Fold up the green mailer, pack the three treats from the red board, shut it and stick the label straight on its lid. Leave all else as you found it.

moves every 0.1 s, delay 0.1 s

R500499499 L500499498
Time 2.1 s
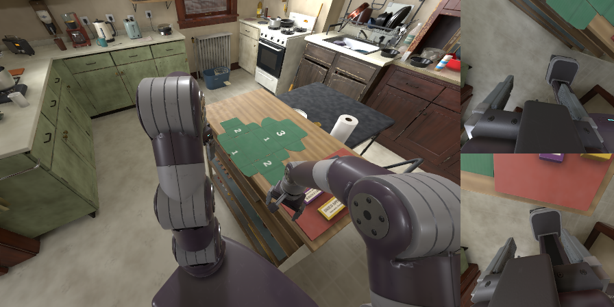C548 R547659322500600500580500440094e552552272 L472631370500600500580500439094e478540309 E537548

R500497499 L500496499
R500491499e500492500 L500490499e500492500
R500483498e500483500 L501483498e500483500
R501477498e500478499 L501477498e500478500
R501474498e500477498 L500474498e500478499
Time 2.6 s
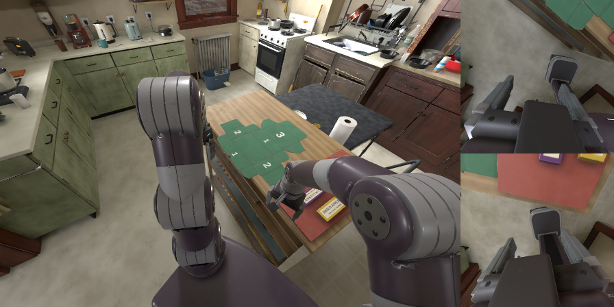C548 R547658322500600500580500440094e552552272 L472631370500600500580500439094e478540309 E537548

R500475499e500478499 L500475499e500479499
R500478499e500479500 L500477499e500480500
R500479499e500480500 L500479498e500480500
R500480498e500480500 L500480498e500480500
R500480498e500480500 L500480498e500480501
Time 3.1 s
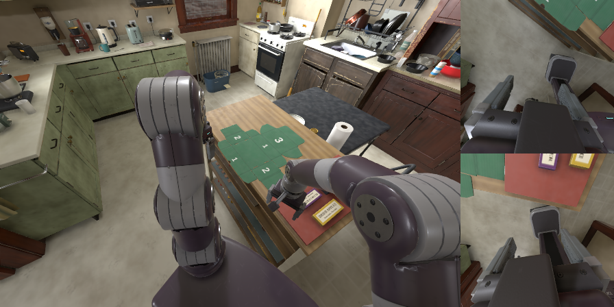C548 R547657322500600500580500440094e552551271 L471630370500600500580500439094e478540308 E537548

R500483498e500481502 L501482499e500480502
R501489499e500486504 L501488499e500484503
hold
R500499499
L500499498
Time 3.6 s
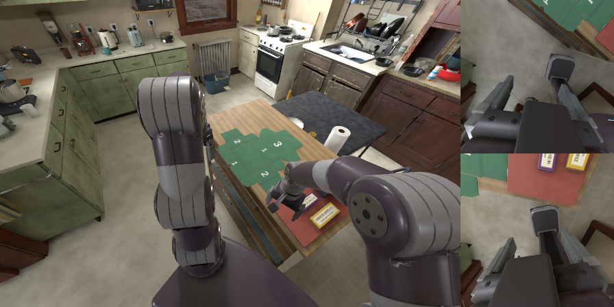C548 R547659322500600500580500440094e552552272 L472632370500600500580500439094e478540309 E537548

L500498498
hold
B500501500
B502505498
B504511496
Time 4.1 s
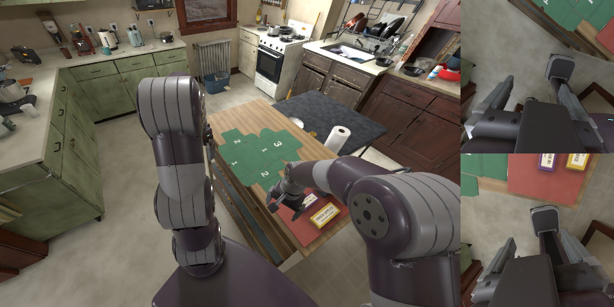C548 R547658322500600500580500440094e551552273 L471631370500600500579500439094e478540310 E537548

B505518494
B507524492
B509530489
B511536487
B513541485
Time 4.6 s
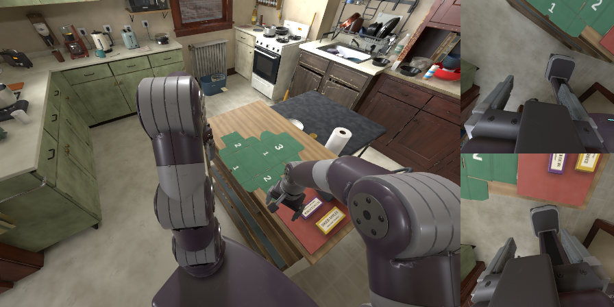C548 R547658322500600500580500440094e551552273 L471631370500600500580500439094e478540310 E537548

B514546484
B516550483
B517554481
B518557479
B519560478
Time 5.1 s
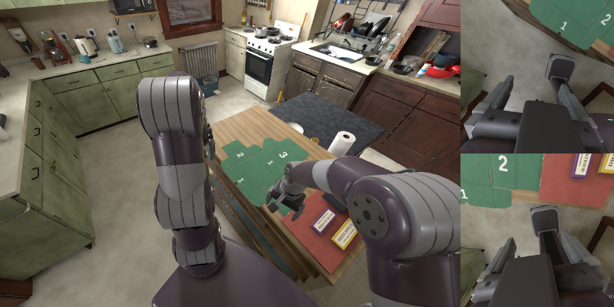C548 R547659322500600500580500440094e552552273 L471631370500600500580500439094e478540310 E537548

B520563478
B521565478
B521566477
B521567476
B521567476
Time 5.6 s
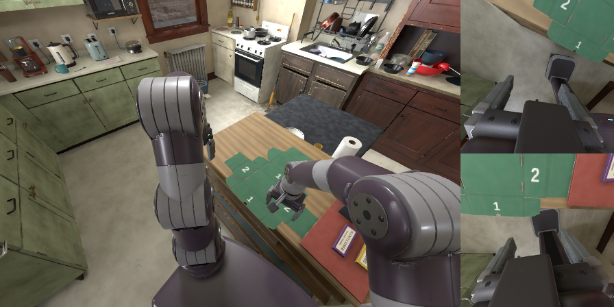C548 R547659322500600500580500440094e552552272 L471631370500600500580500439094e478540309 E537548

B521566477
B521564477
B520563477
B519561478
B518558480
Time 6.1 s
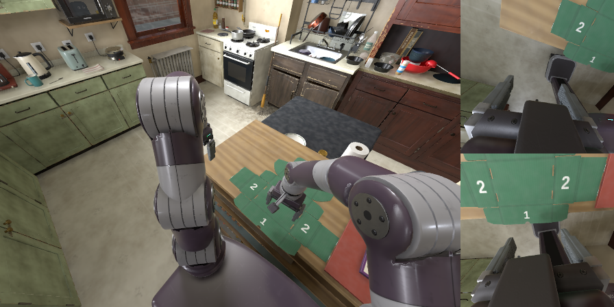C548 R547659321500600500580500440094e552552272 L472631369500600500580500439094e478540309 E537548

B518554481
R501499498 B516550482
B514546484
B513541486
B511536487
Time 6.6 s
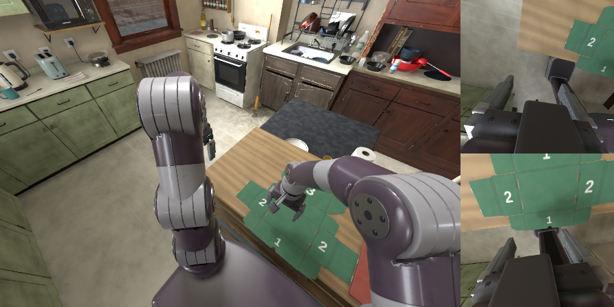C548 R548659321500600500580500440094e552552272 L472631369500600500580500439094e479540308 E537548

B509530489
B507524491
B506518494
B504512496
B502506498
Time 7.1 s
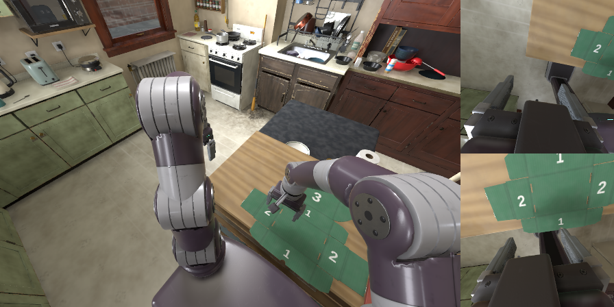C548 R548659321500600500580500440094e552552271 L472631369500600500580500439094e479540308 E537548

hold
hold
hold
hold
hold
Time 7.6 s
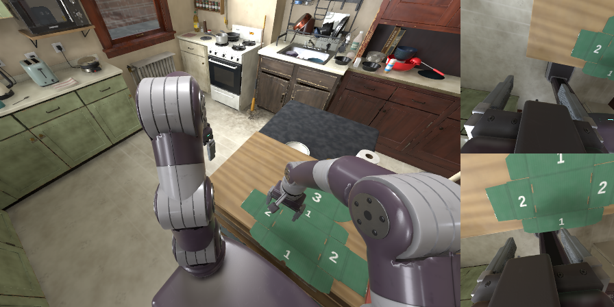C548 R547658322500600500580500440094e552552273 L471631370500600500579500439094e478540310 E537548

E496501
E477505
E446513
E412521
E388526
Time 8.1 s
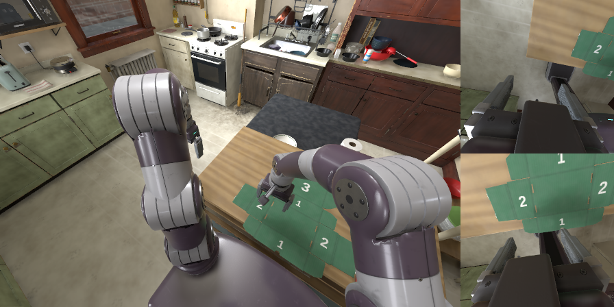C550 R530658330500600500590500455094e543551282 L446630363500600500589500455094e464540305 E526550

E379528
E388526
E414520
hold
hold
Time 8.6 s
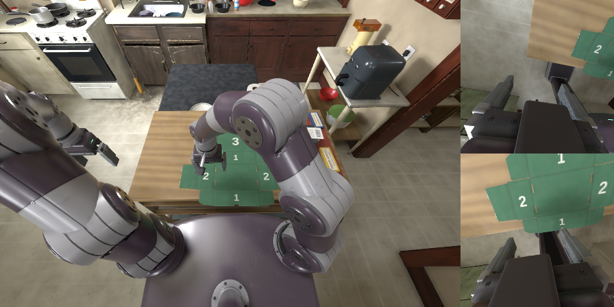C558 R475656333500600500600500508094e512549299 L387628318500600500600500507094e432537278 E496558

hold
hold
hold
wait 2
R513505507500500501460 L512508507500500500460
R525511515500500501460 L523517516500500499460
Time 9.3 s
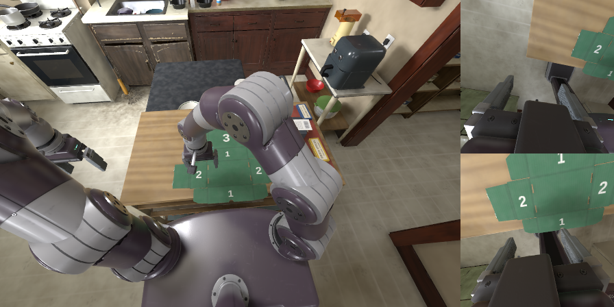C558 R473656333500600500599500510094e511549300 L385629316500600500599500510093e431538277 E494558

R534515521500501501460 L531524523500501499460
R538517523500501501475 L536528526500501499482
R539518524500500501500 L537529527501500499500
R539518525500500501500 L536529527501500498500
R539518525501501502500 L536529526
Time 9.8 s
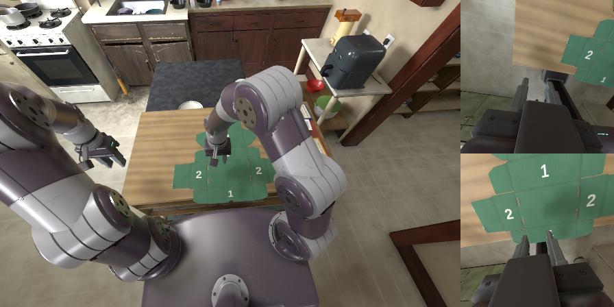C558 R492665345497600499599503510036e518553311 L402643329502600500600498509036e432542287 E494558

R540518524 L537529527501501498500
R540518524501500501500 L537529527
R540518525500500501500 L537529527501500498500
R540518525500501501500 L537530527501500498500
R539518525501501501500 L536530527
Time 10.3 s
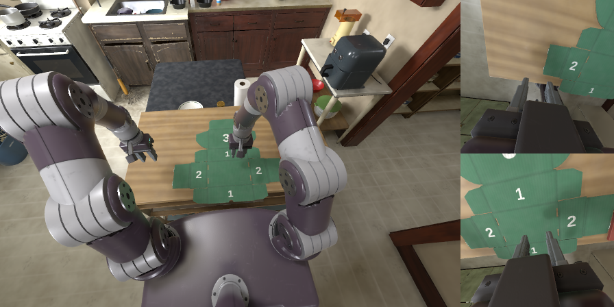C558 R513675359494600499599506508036e529561323 L421660344505600499600495509036e435551304 E494558

R539518524501501501500 L536529527501501498500
R539518524 L536529526
R539518525500500501500 L536530526501500498500
R538517524 L536530527502500498500
R532514520501501501500 L536529528502500498500
